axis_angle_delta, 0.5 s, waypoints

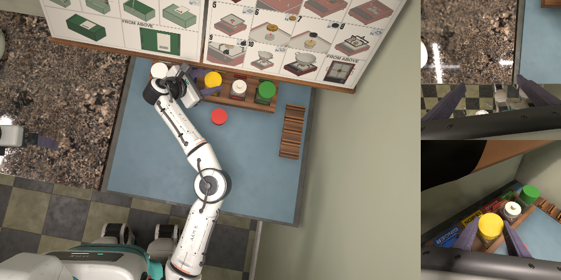R 690 -337 131, 38 -61 -69, -84 -54 1, 57. L 440 175 279, 0 0 -100, 0 -100 0, 128. Base. Camera 332 -328 1158, 15 0 -99, 2 -100 1

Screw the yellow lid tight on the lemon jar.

right position: 0.0 0.0 -0.1; rotation: 0.99 0.10 0.09 0.7; gripper: 6.8
left position: 0.0 0.0 0.0
base: 0.0 0.0 0.0
